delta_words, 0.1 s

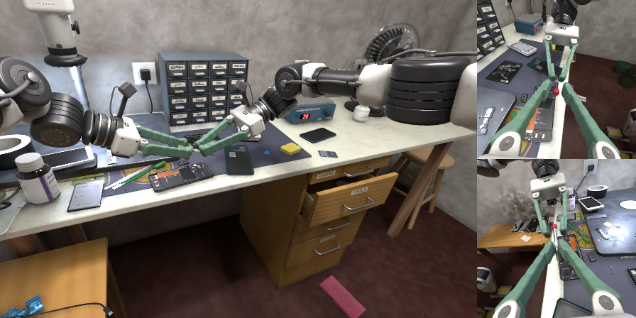R -69 315 549, -80 39 -47, -50 0 86, 8. L -114 305 523, 78 43 46, 49 3 -87, 25. Camera 413, 4 53 85, 100 -7 0

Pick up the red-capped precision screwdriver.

R right 0 close 1 L right 6 down 3 away 3 tipaway 0
